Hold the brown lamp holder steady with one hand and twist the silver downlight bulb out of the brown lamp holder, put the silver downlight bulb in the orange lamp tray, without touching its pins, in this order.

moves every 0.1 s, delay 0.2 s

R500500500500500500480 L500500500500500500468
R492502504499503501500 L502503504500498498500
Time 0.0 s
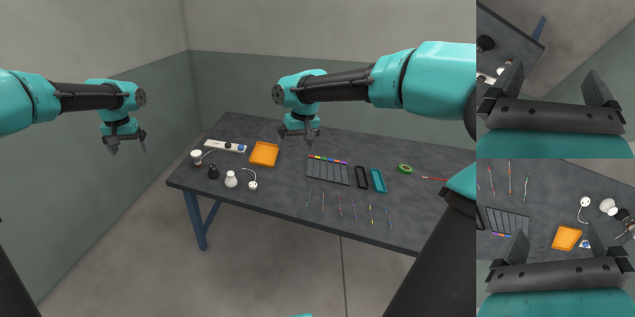C540 R547595378500600500401500487094 L404600381500600501401500488094

R480506511498507502500 L506507511499494496500
R468510518497510503500 L509513518498490493500
R458512522497514505500 L511516522498487490500
R453514525496517506500 L512518524498485489500
R451515527495518506500 L513518525497485489500
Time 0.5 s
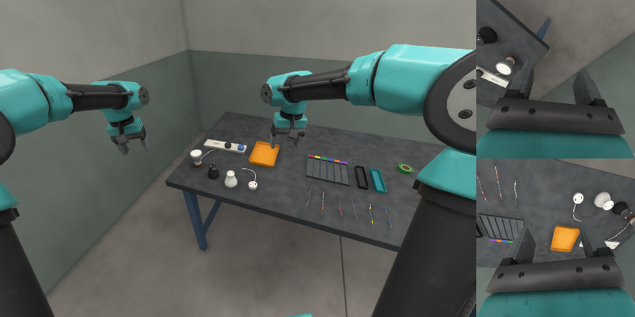C540 R537598383497600497400497499074 L407604386508600499403507477062

R452515526495518506500 L512517524497485489500
R453515525496518506500 L512516523497485489500
R455515524496518507500 L512516522497485490500
R457515524496518507500 L511516521496485489500
R459514523495518507500 L511515520496485489500
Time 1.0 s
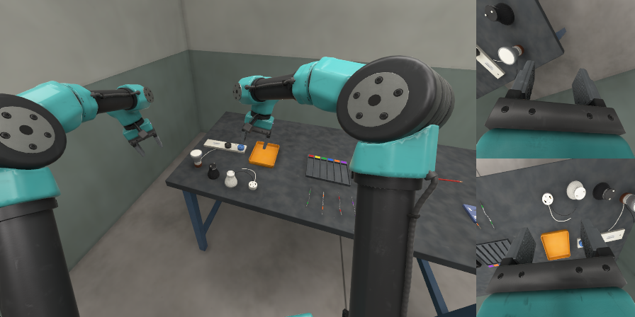C540 R509607398482598492407486535074 L415614400530595499418525448062

R461513521495518506500 L511514519496486490500
R463513520496518506500 L511514519496485489500
R464513519496518506500 L510514517496485489500
R467513519496518507500 L509513516495486489500
R469513518496518507500 L510513516495486489500
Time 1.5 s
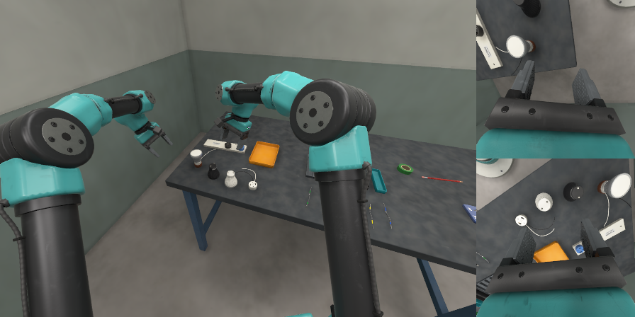C540 R490613409470595491424482563074 L420621410547588502440533427062

R470512516495518506500 L509512515495486489500
R472512515495518506500 L508511514495486489500
R474512515496518506500 L508512514494486489500
R476512515496518506500 L509511513494486489500
R478511513496518507500 L508511511494487489500
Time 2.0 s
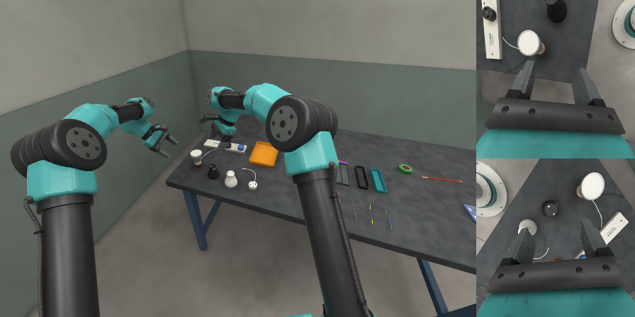C540 R473620418457590496452481586074 L425628418563578508468534412062

R480511512496518507500 L507510510494487489500
R481511511496517506500 L507510510493487488500
R482511510495517506500 L507509510493487488500
R485510509495518506500 L506509508494487489500
R487510508496518506500 L506508507494488488500
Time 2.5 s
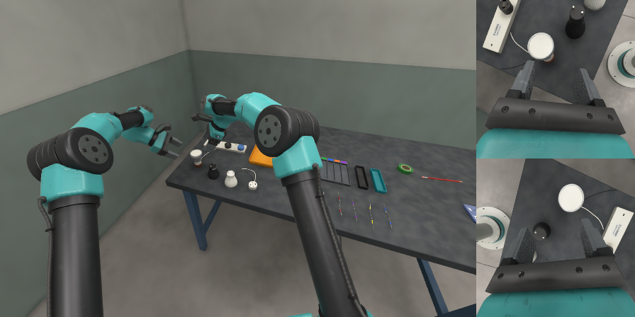C540 R461627426446584506489486598074 L430634424576563517501525403062

R488509507496518506500 L505507506493488488500
R490510506496518506500 L505508507492488488500
R492509504496516506500 L505507505493489489500
R494508504496515505500 L504507504494490490500
R496507503497512504500 L503504503496492491500
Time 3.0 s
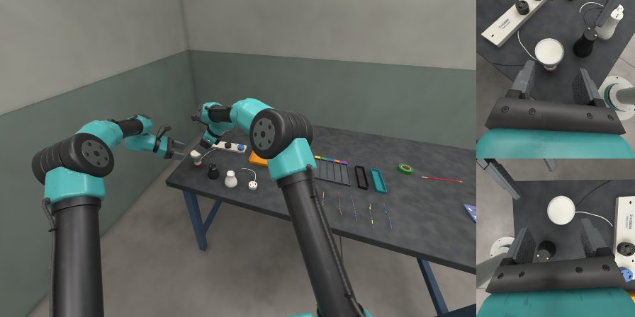C540 R455632429441579517520494598074 L432638428583550526524510404062

R498505502498509503500 L502503501497494493500
R499503501499506502500 L501502501498496496500
hold
hold
hold
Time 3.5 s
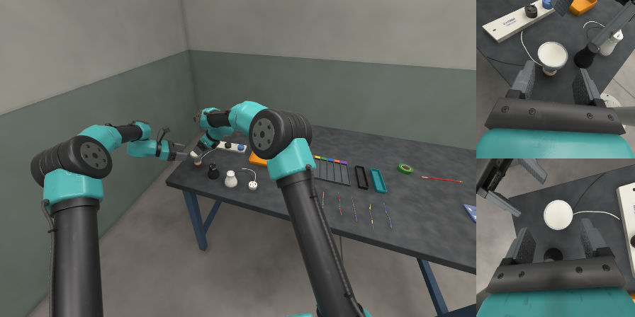C540 R454634430440576524537500593074 L434640429585542533536500407062

R499501501 L501501500
R495508503499500499500 L502509500500499500500
R489516506 L504517501500498500500
R484522508500500498500 L506524503500497500500
R483523509 L508526505500497500500
R485519507 L510525505500497500500
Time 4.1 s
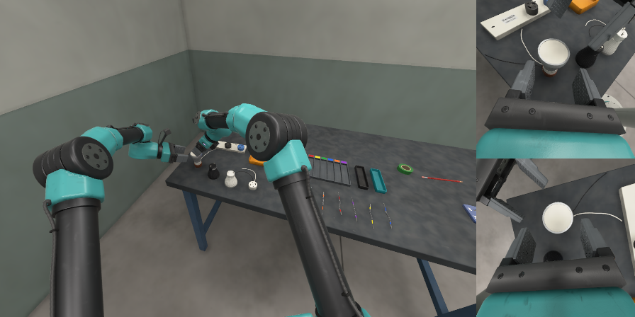C540 R451638432441577523537501593074 L435644429584542534538500407062

R489514505500500500500 L513523506500497499500
R494509503 L516521508
R496506502 L518520509
R499502501 L517514507
L513509505
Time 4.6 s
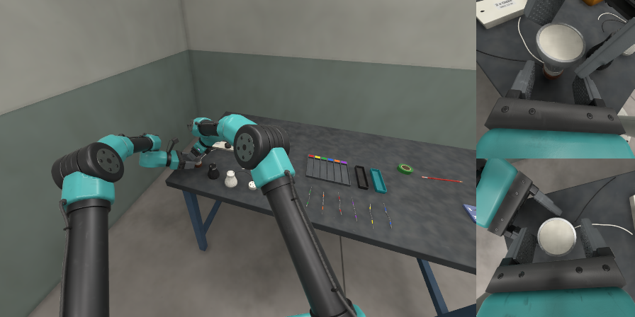C540 R445647435442578523537500593074 L441657432583541538542500409062

L508504504
L504503502
L502502501
hold
hold
